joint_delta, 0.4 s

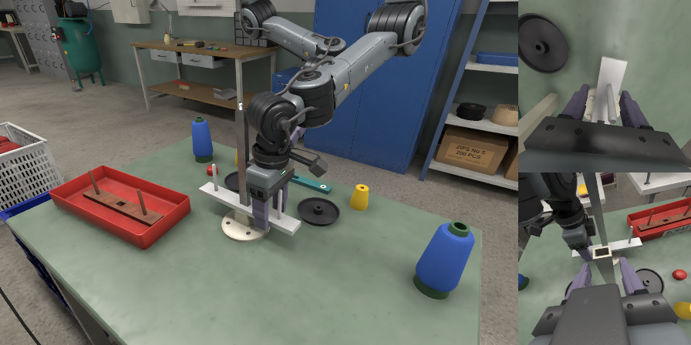R joints -17 -8 -67 78 74 -10 6, 288 52 911, 84 -13 -52, -15 -99 0, 54. L joints 8 0 -23 70 -16 -77 -61, 429 93 802, 0 0 -100, 99 -16 0, 57. Torso joints 608. Base. Camera 832 270 1171, -76 -38 -52, -45 90 -1

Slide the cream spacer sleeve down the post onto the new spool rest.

R581501456363492443635460 L500500500499500501500500 B500500500
